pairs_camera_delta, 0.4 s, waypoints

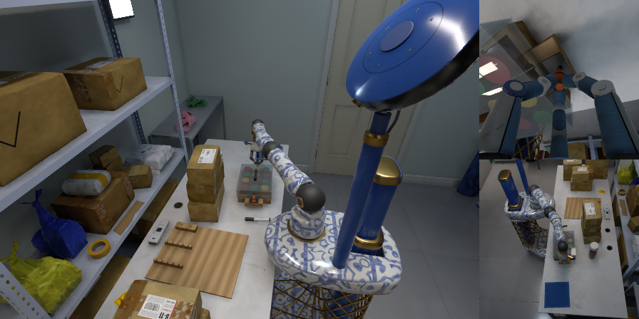R 114 18 1662, 2 89 46, 92 -20 33, 7, tips 0 -11 145, 11 6 146, -10 6 146. Base. Camera 1041, -3 -83 -56

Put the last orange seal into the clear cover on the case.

position x=+1 y=+8 z=+6 rotation rx=-0.1 ry=+0.0 rz=+0.0 grip=-7 thumb thumb_x=+0 thumb_y=+14 thumb_z=-7 index index_x=-18 index_y=-12 index_z=-12 middle middle_x=+18 middle_y=-9 middle_z=-11 | base forward=+0 left=+0 turn_left=+0.0
